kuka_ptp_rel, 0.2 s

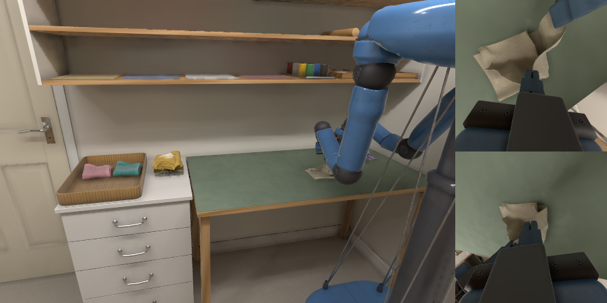R joints -13 19 94 19 -104 20, 539 -36 114, 6 34 -94, -1 -94 -35, 2. L joints -12 0 111 22 -92 -17, 470 45 90, 22 -43 -88, -59 -77 23, 2. Torso joints 701. Base. Camera -646 844 620, 91 -20 -36, -21 -98 2

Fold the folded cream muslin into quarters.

R: PTP_REL {A1 -1.76, A2 0.35, A3 -0.81, A4 -0.75, A5 0.50, A6 1.47}
R: GRIP(2.8)
L: PTP_REL {A1 2.30, A2 -1.84, A3 0.96, A4 2.01, A5 0.78, A6 3.38}
L: GRIP(0.0)
